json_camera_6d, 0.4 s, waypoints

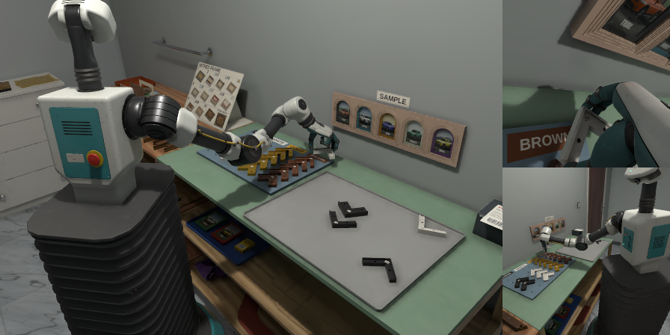R 288 -73 1556, 9 88 48, 100 -10 0, 69, tips 15 5 125, 24 89 125, 7 89 125, -10 42 56, -22 42 51. Base. Camera 754, -6 -88 -47
{"arm": {"position": [0.288, -0.073, 1.556], "rotation": [-0.047, -0.474, 0.879, 0.995, -0.098, 0.000], "gripper": 0.069, "thumb": [0.015, 0.005, 0.125], "index": [0.024, 0.089, 0.125], "middle": [0.007, 0.089, 0.125], "ring": [-0.010, 0.042, 0.056], "little": [-0.022, 0.042, 0.051]}, "base": [0.000, 0.000, 0.000]}

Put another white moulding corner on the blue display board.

{"arm": {"position": [0.153, -0.111, 1.646], "rotation": [0.041, -0.478, 0.877, 0.995, -0.057, -0.077], "gripper": 0.054, "thumb": [0.018, 0.042, 0.118], "index": [0.023, 0.070, 0.124], "middle": [0.006, 0.070, 0.122], "ring": [-0.011, 0.042, 0.057], "little": [-0.021, 0.042, 0.051]}, "base": [0.000, 0.000, 0.001]}
